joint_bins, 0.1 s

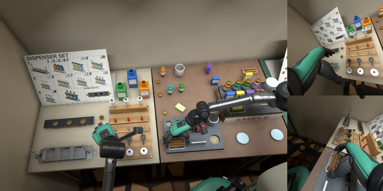R joints 81 36 -97 98 103 -38 -4, 419 44 53, -34 23 -91, 50 87 3, 80, tips 15 -1 124, 24 94 126, 6 94 125, -10 40 66, -22 39 59. L joints 78 69 -60 109 65 -76 38, 538 295 242, 1 1 -100, -100 0 -1, 96, tips 15 12 123, 21 -106 124, 4 -106 125, -13 -107 122, -28 -104 102. Torso joints 269. Base. Camera 216 294 1056, 45 -23 -87, -53 -84 -6

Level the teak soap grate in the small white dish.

128 128 128 128 128 128 128 212 128 128 128 128 128 128 128 128 128 128 128 128 128 128 128 128 128 128 128 128 128 128 255 128 128 128 128 128 128 128 128 128 128 128 128 128 128 128 128 128 128 128
